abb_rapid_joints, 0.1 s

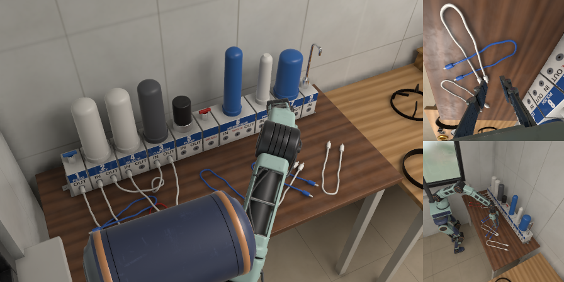R joints 45 52 11 74 -24 39 40, 542 -457 112, 14 -27 -95, 89 46 0, 37. Torso joints 407. Base. Camera -308 193 1298, 62 -27 -74, -40 -92 -1
MoveAbsJ [45.1,52.1,10.5,74.5,-23.9,39.5,39.6], vmax, fine, tool0;
g_MoveTo 36.6;
Set_torso [406.7];
Set_base [0.0,0.0,0.0];

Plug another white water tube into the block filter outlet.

MoveAbsJ [47.3,56.2,9.8,69.5,-23.3,39.7,37.9], vmax, fine, tool0;
Set_base [0.3,0.0,0.0];
